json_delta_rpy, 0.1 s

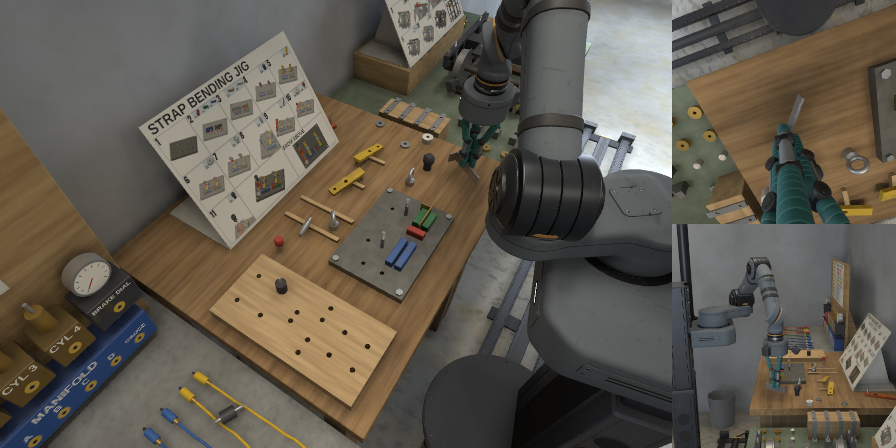R 298 -319 54, 0 0 -100, -20 98 0, 8. Base. Camera 298 487 741, 25 -58 -77, -93 -37 -2

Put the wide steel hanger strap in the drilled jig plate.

{"arm": {"position": {"x": 1.6, "y": 7.4, "z": 9.2}, "rotation": {"roll": 0.1, "pitch": -0.1, "yaw": 3.1}, "grip": 0.00}}
